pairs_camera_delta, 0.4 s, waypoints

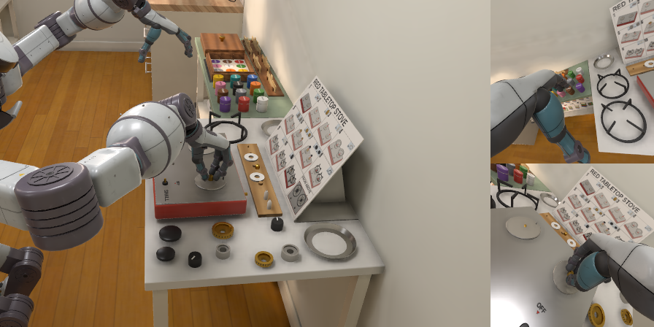R -101 28 1346, -8 84 54, 85 -22 48, 8, tips 21 47 153, 34 74 154, 9 75 154. L -274 -366 1657, -7 84 54, -86 22 -46, 119, tips 22 29 142, 30 -145 144, 6 -145 145. Base. Camera 843, 8 -84 -53

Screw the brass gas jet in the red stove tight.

R: position x=+1 y=-2 z=+2 rotation rx=-3.0 ry=+36.4 rz=+23.1 grip=-8 thumb thumb_x=+1 thumb_y=+7 thumb_z=-2 index index_x=-1 index_y=-4 index_z=-1 middle middle_x=+0 middle_y=-4 middle_z=-1 | L: position x=+1 y=+0 z=+0 rotation rx=-0.1 ry=+0.0 rz=-0.1 thumb thumb_x=+0 thumb_y=+1 thumb_z=+0 index index_x=+0 index_y=+0 index_z=+0 middle middle_x=+0 middle_y=+0 middle_z=+0 | base forward=+0 left=-1 turn_left=+0.0
